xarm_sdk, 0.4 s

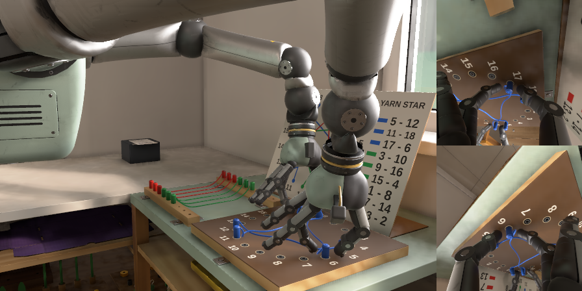R 493 -217 42, 8 26 -96, -85 52 7, 25, tips 0 -22 145, 23 95 136, 0 21 147, -23 101 130. L 572 -24 42, -13 -24 -96, 97 -23 -8, 25, tips 0 22 145, 23 -102 130, 0 -21 147, -23 -100 131. Base. Camera 98 -721 313, 37 91 -17, 93 -37 0
right.set_servo_cartesian([492.8, -216.9, 42.3, 175.8, 14.9, -122.5])
right.set_gripper_position(169)
right.move_thumb(0.0, -21.8, 144.9)
right.move_index(23.0, 94.7, 135.9)
right.move_middle(0.0, 20.9, 146.6)
right.move_ring(-23.0, 101.4, 130.2)
left.set_servo_cartesian([571.6, -24.0, 41.6, -175.4, 15.1, 78.1])
left.set_gripper_position(171)
left.move_thumb(0.0, 22.1, 145.0)
left.move_index(23.0, -101.8, 130.0)
left.move_middle(0.0, -20.9, 146.7)
left.move_ring(-23.0, -100.5, 131.1)
base.move(0.0, 0.0, 0.0)

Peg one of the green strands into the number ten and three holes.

right.set_servo_cartesian([485.4, -204.5, 82.0, 175.8, 15.0, -122.6])
right.set_gripper_position(162)
right.move_thumb(0.0, -22.1, 144.9)
right.move_index(23.0, 101.6, 129.6)
right.move_middle(0.0, 20.4, 146.2)
right.move_ring(-23.0, 102.2, 129.5)
left.set_servo_cartesian([572.2, -14.6, 82.8, -175.4, 15.1, 77.5])
left.set_gripper_position(163)
left.move_thumb(0.0, 21.5, 145.0)
left.move_index(23.0, -102.5, 129.5)
left.move_middle(0.0, -20.2, 146.6)
left.move_ring(-23.0, -103.3, 128.8)
base.move(0.1, -0.1, 0.0)
